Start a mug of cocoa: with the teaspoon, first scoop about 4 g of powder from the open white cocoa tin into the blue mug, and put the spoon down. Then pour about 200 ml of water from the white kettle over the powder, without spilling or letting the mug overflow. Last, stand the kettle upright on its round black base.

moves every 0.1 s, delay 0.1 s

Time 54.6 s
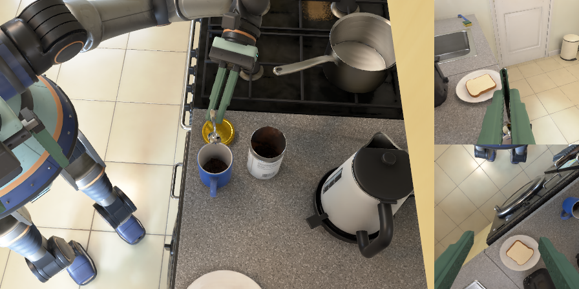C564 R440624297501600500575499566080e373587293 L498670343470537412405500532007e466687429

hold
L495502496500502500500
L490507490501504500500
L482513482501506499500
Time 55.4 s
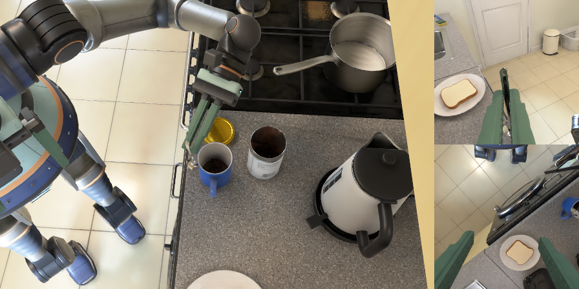C564 R440624297501600500575499566080e373587293 L484680330456540420412500548007e468687427

L466528465503515495500
L478526472504515491500
L489525479506515487500e526491472
L499522485506515484500e522502465
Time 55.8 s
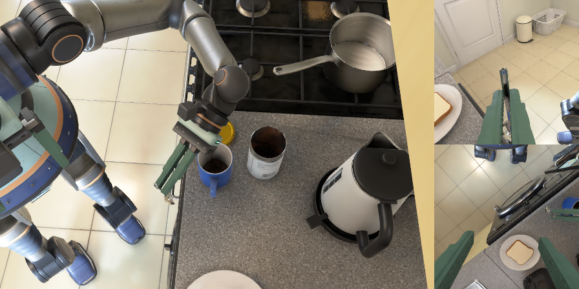C564 R440624297501600500575499566080e373587293 L472692316444550434426504567007e478681421

L506520488506516482500
L511518491507515480500
L514516493507514480500
L517515495506514479500
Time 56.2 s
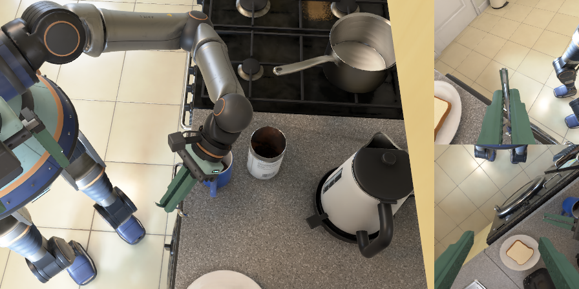C564 R440624297501600500575499566080e373587293 L474701311447571454446514583007e486682406

L519514496506514479500
L520513497506514479500
L521512498506513479500
L522511499506513479500
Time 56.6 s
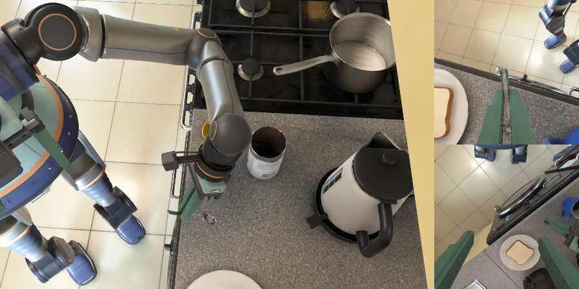C564 R440624297501600500575499566080e373587293 L483707310464589471471519594007e491681393

L523510498506514479500
L523510498506513480500e505491486
L523510498506513479500e504491489
L523510498506513479500
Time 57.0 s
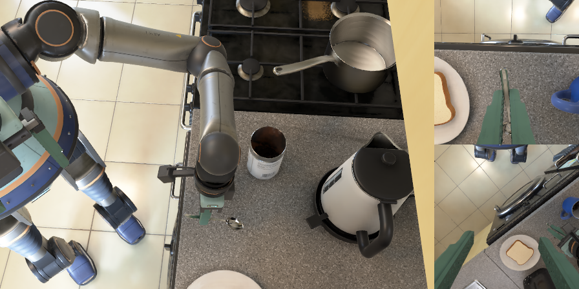C564 R440624297501600500575499566080e373587293 L493712309489598485497514599007e493678385

L521510498505512480500
L518512498504511482500
L516514498503509483500
L512520498502507484500
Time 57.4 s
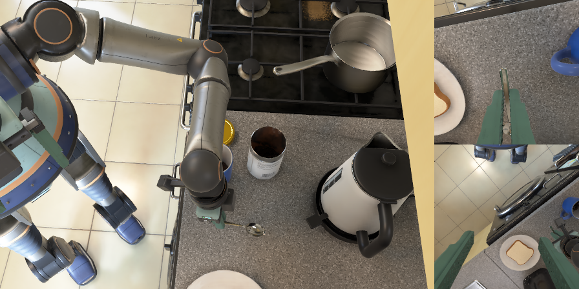C564 R440624297501600500575499566080e373587293 L501717308516598492518505598007e494677382

L508526499500505485500
L504527500499502487500
L501524500498500491500
L499519500498500495500
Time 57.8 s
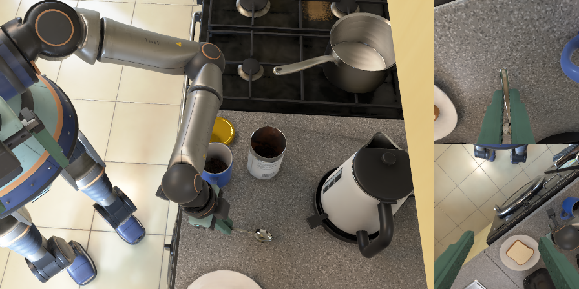C564 R440624297501600500575499566080e373587293 L505728308536593491524500597007e492680383

L500514500499500497500
L500511500
L500508500500500499515
L500506500500500500500
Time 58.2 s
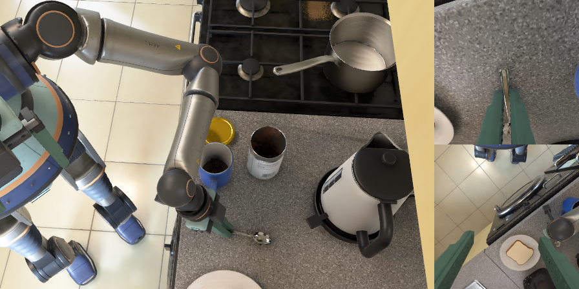C564 R440624297501600500575499566080e373587293 L504734308540591490524500597007e491683385

hold
L500500500
hold
hold
L499494500
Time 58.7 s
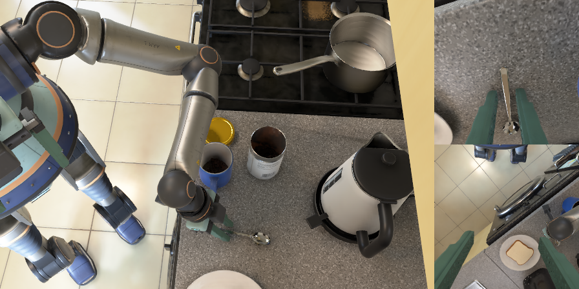C564 R440624297501600500575499566080e373587293 L504735308540591490524500597022e491684385

L499487500
L498477501
L499467501500500499528
L506460499499499496500e507485494
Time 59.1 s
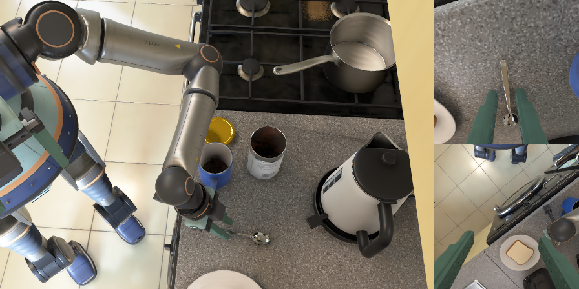C564 R440624297501600500575499566080e373587293 L504729308540591490524500597022e491682384

L514460496499499492500e507484493
L526463493498498488500
L537468490497498484500
L544471489497498481500
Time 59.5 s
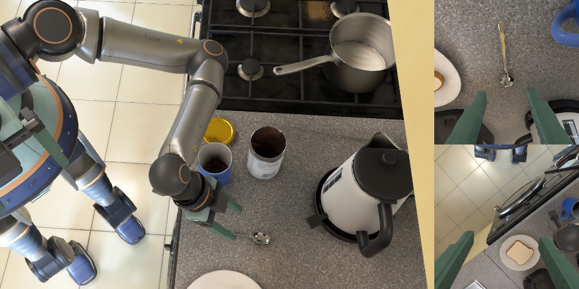C564 R440624297501600500575499566080e373587293 L510712307550586489523499597050e494676382

L546474489496498480500
L547476488496497479500
L548479488496497478500
L548484487495498477500
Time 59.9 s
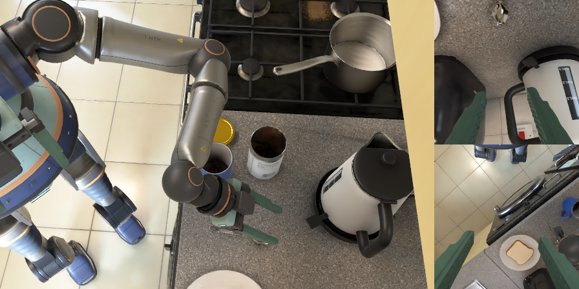C564 R440624297501600500575499566080e373587293 L530701302573567488519498598050e495673379

L549490488495498476500e500501494
L546496488496498477500
L543499489496498479500
L534501491496498483500
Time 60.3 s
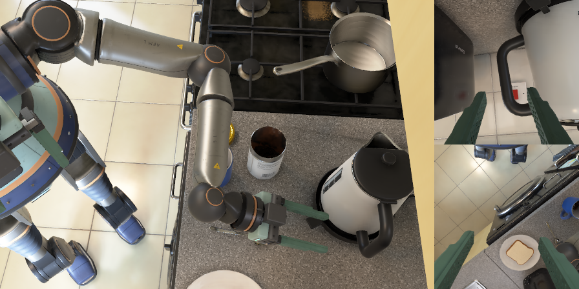C564 R440624297501600500576499566080e373587293 L552696297592537488514498599050e495674376

L526502493497499487500
L518502495498500491500
L511502497499500494500
L505501498499500497500
